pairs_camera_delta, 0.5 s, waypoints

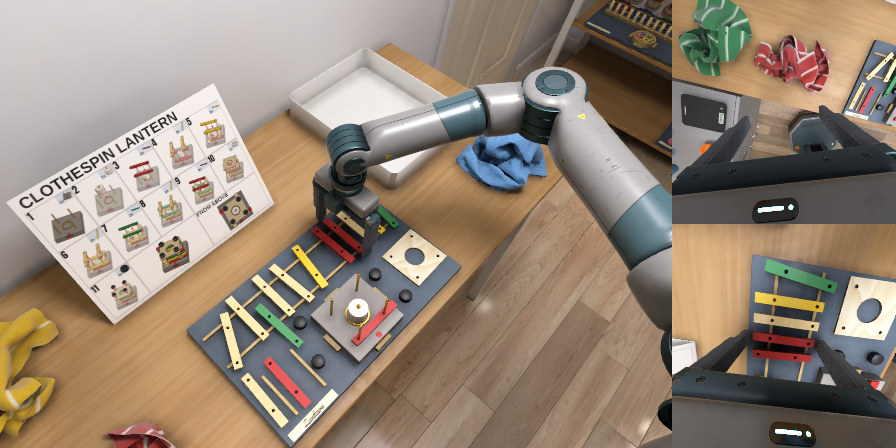R 16 17 1020, -3 56 83, 72 59 -37, 125. L -287 366 461, -3 56 83, 37 -77 53, 128. Base. Camera 898, 3 -56 -83

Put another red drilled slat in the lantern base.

R: position x=+0 y=+3 z=+4 rotation rx=-0.1 ry=+0.2 rz=+0.1 grip=-21 | L: position x=+0 y=+0 z=+0 rotation rx=+0.1 ry=+0.0 rz=+0.0 | base forward=+0 left=+0 turn_left=+0.0
